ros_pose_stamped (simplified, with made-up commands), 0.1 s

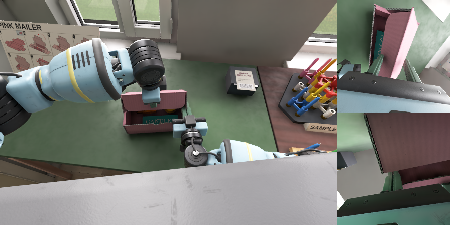R 498 -104 104, 99 -2 -11, 2 100 -1, 2. L 509 11 162, 30 0 -96, 96 0 30, 56. Base. Head -6 58. Camera 159 -7 606, 53 -6 -85, -10 -99 0
right_pose: {position: {x: 0.4976, y: -0.1036, z: 0.1038}, orientation: {x: 0.005, y: 0.744, z: -0.008, w: 0.668}}
right_gripper: {position: 0.0020}
left_pose: {position: {x: 0.5094, y: 0.0113, z: 0.1623}, orientation: {x: 0.701, y: 0.697, z: 0.105, w: 0.106}}
left_gripper: {position: 0.0555}
base: {forward: 0.0000, left: 0.0000, turn_left: 0.000}
head: {pan: -0.104, tilt: 1.007}

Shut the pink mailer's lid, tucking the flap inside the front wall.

right_pose: {position: {x: 0.4968, y: -0.1039, z: 0.1038}, orientation: {x: 0.005, y: 0.744, z: -0.003, w: 0.668}}
right_gripper: {position: 0.0170}
left_pose: {position: {x: 0.5034, y: 0.0106, z: 0.1626}, orientation: {x: 0.707, y: 0.703, z: 0.054, w: 0.058}}
left_gripper: {position: 0.0590}
